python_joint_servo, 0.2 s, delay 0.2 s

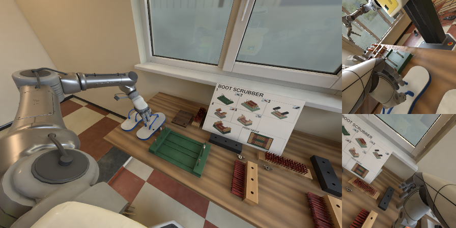R joints 16 109 -5 131 84 -59 50, 521 -427 300, 0 0 -100, 100 0 0, 104, tips 9 -10 133, 25 112 135, 7 113 135, -11 113 131. L joints 53 87 -63 93 137 -73 -105, 517 456 74, 12 -11 -99, 32 95 -7, 16, tips 16 -34 134, 26 -66 135, 7 -66 135, -11 -46 61. Torso joints 570. Base. Head 30 40. Camera 127 43 578, 66 38 -65, 50 -87 0
right.servo_j([0.274, 1.907, -0.086, 2.288, 1.464, -1.031, 0.878])
right.gripper.move(0.104)
right.move_thumb(0.009, -0.010, 0.133)
right.move_index(0.025, 0.112, 0.135)
right.move_middle(0.007, 0.113, 0.135)
right.move_ring(-0.011, 0.113, 0.131)
left.servo_j([0.922, 1.527, -1.103, 1.631, 2.393, -1.281, -1.828])
left.gripper.move(0.016)
left.move_thumb(0.016, -0.034, 0.134)
left.move_index(0.026, -0.066, 0.135)
left.move_middle(0.007, -0.066, 0.135)
left.move_ring(-0.011, -0.046, 0.061)
torso.move(0.570)
base.move(0.000, 0.000, 0.000)
head.move(0.524, 0.699)

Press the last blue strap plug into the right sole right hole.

right.servo_j([0.274, 1.907, -0.087, 2.287, 1.463, -1.030, 0.878])
left.servo_j([0.992, 1.539, -1.119, 1.727, 2.314, -1.251, -1.558])
left.gripper.move(0.022)
left.move_thumb(0.016, -0.031, 0.134)
left.move_index(0.026, -0.070, 0.135)
left.move_middle(0.007, -0.070, 0.135)
left.move_ring(-0.011, -0.044, 0.070)
head.move(0.521, 0.698)
